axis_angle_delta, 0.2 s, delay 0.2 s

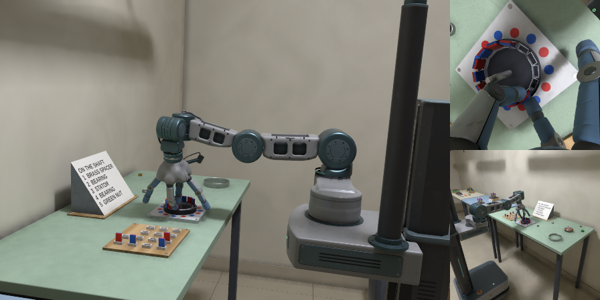R 552 -106 49, 2 -28 -96, -3 96 -28, 2, tips 0 -10 158, 102 0 154, 0 10 157, -103 0 153. Base. Camera 106 1176 456, 22 -96 -16, -97 -23 5

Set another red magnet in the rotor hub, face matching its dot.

position: 0.0 -0.1 0.0; rotation: -0.77 0.26 -0.58 0.1; gripper: 0.5; thumb: 0.0 -0.2 0.0; index: 0.0 0.0 -0.1; middle: 0.0 0.2 0.0; ring: 0.0 0.0 0.0
base: 0.0 0.0 0.0
